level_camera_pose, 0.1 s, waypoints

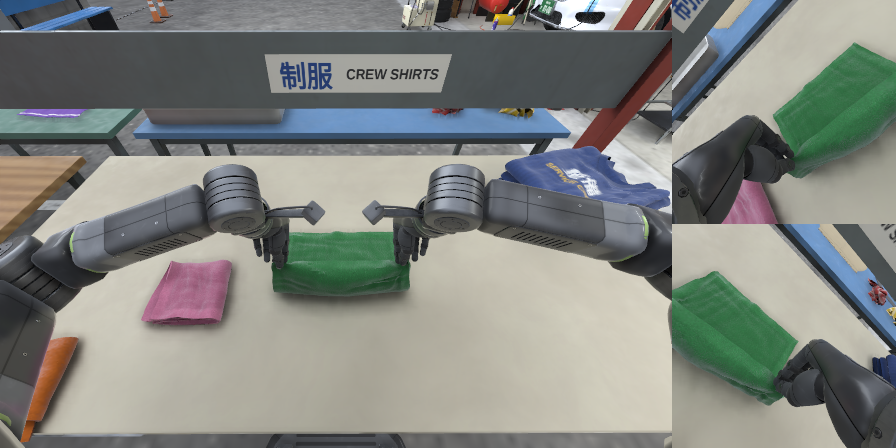R 135 450 303, 2 97 -24, -7 24 97, 0, tips 14 43 123, 21 47 125, 4 51 127, -13 47 122, -28 49 110. L -114 450 302, -2 97 -25, -6 -25 -97, 0, tips 16 -38 125, 22 -53 126, 4 -49 126, -12 -47 122, -27 -49 109. Base. Head 0 45. Camera 1356, 0 75 66, 100 0 0
R534612326502597476493524597000t500500500i500500500m500500500r500500500l500500500 L471612325498597475494475403000t500500500i500500500m500500500r500500500l500500500 B500500500 E500500

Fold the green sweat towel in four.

R534614330502598480493520598000t508541473i497476487m501483491 L471614331498598480494480402000t506452471i496530484m502513492r500501500 E500498
